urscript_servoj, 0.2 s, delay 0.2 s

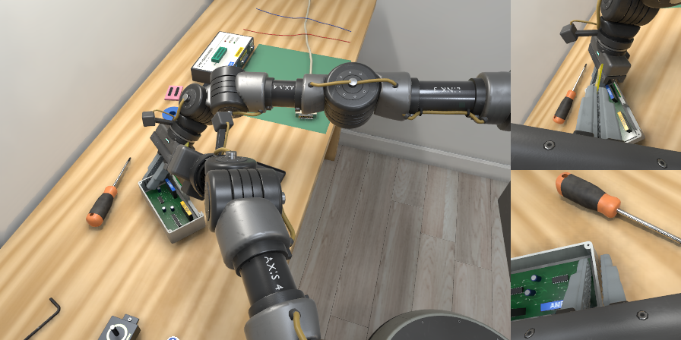R joints 89 -1 -115 13 -32 39 -93, 842 -97 27, 48 52 -71, 73 -68 0, 13. L joints 100 17 -91 83 -39 -13 -116, 717 -38 184, 62 -59 -52, -75 -24 -62, 1. Torso joints 568. Camera 458 441 747, 17 -64 -75, -97 -24 -1
servoj([1.5529, -0.0173, -2.0113, 0.2283, -0.5649, 0.6797, -1.6303]) # right
rq_move(224) # right
servoj([1.7509, 0.2899, -1.5837, 1.4462, -0.6872, -0.2352, -2.0285]) # left
rq_move(253) # left
set_torso([0.568])

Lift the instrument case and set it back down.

servoj([1.5505, -0.0141, -1.9759, 0.2306, -0.5853, 0.6581, -1.6662]) # right
rq_move(254) # right
rq_move(254) # left
